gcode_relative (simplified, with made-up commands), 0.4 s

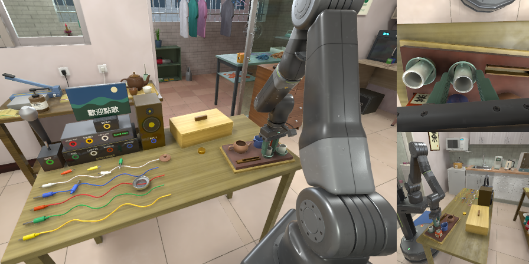R 382 -324 59, 0 0 -100, 24 97 0, 43. Base. Camera 71 342 574, 65 -54 -54, -63 -77 1

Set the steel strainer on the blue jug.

G91 G1 X1.7 Y2.2 Z20.2 A0.0 B0.0 C0.0 S45.8
